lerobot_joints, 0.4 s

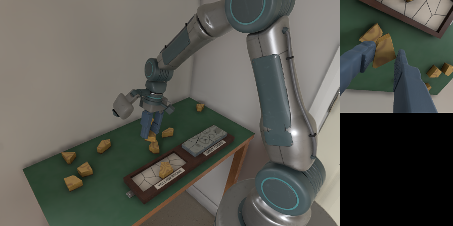R joints 13 21 115 20 46 -18, 506 -50 102, 6 24 -97, 16 96 24, 37. Torso joints 74. Base. Camera 98 477 643, 42 -72 -55, -84 -53 5
{"j1.pos": 13.2, "j2.pos": 21.1, "j3.pos": 114.7, "j4.pos": 19.8, "j5.pos": 45.9, "j6.pos": -17.8, "grip.pos": 42, "t1.pos": 73.9, "forward.pos": 0.0, "left.pos": 0.0, "turn_left.pos": 0.0}

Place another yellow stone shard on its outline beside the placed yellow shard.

{"j1.pos": 3.0, "j2.pos": 16.1, "j3.pos": 125.2, "j4.pos": 17.0, "j5.pos": 47.4, "j6.pos": -45.3, "grip.pos": 32, "t1.pos": 73.8, "forward.pos": 0.0, "left.pos": 0.1, "turn_left.pos": 0.0}
